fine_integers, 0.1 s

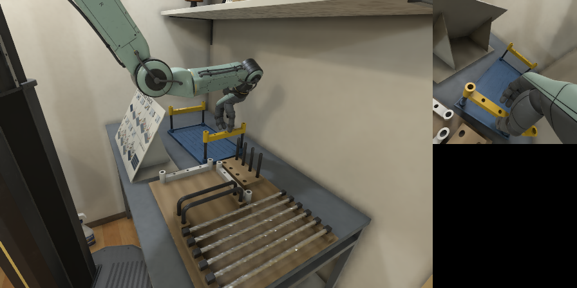R 528 275 158, 6 -11 -99, -43 89 -12, 33, tips 19 30 148, 30 82 150, 9 82 150, -13 48 79. Base. Camera 365 -568 524, 13 88 -46, 99 -12 5
52795,27546,15768,-6928,30278,-1837,3291,1905,2996,14832,3032,8177,14974,869,8218,14985,-1333,4811,7945,0,0,0

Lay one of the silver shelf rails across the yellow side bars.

52846,26925,16880,-5411,30749,-1799,3304,1927,2958,14832,3032,8136,14974,866,8227,14981,-1333,4812,7877,15,0,0
